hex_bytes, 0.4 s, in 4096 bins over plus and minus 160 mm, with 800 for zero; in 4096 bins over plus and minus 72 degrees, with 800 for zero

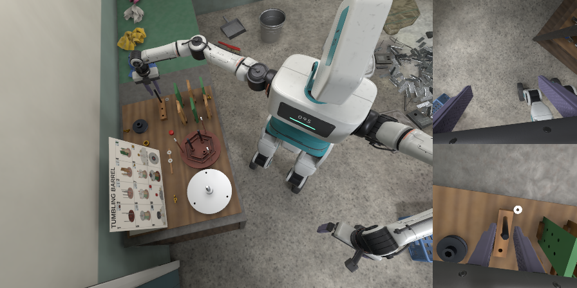R -450 1025 787, -1 100 0, 98 0 20, 34. L 358 923 1, 0 100 0, -84 0 55, 128. Base. Camera 1163, -9 91 40, 100 10 0

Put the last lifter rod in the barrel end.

804801834800800800FFF800800800800800800000800800800
